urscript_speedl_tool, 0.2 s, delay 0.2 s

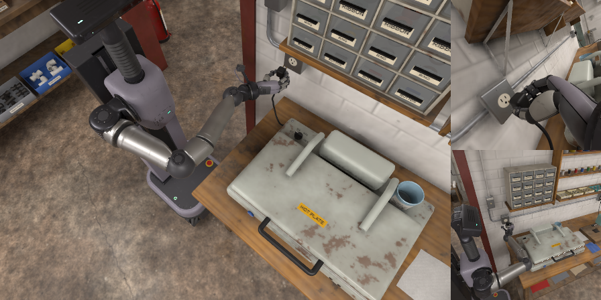R 125 773 705, 49 19 85, 87 -7 -49, 25, tips 13 21 104, 18 59 105, 3 58 105, -9 56 102. Camera 1049, -8 88 46, 100 9 0

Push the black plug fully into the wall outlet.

speedl(in_tool([0.005, 0.010, 0.064, -0.14, -0.24, 0.01]), a=5)
rq_move(224)
set_thumb([0.000, 0.000, 0.000])
set_index([0.000, 0.000, 0.000])
set_middle([0.000, 0.000, 0.000])
set_ring([0.000, 0.000, 0.000])
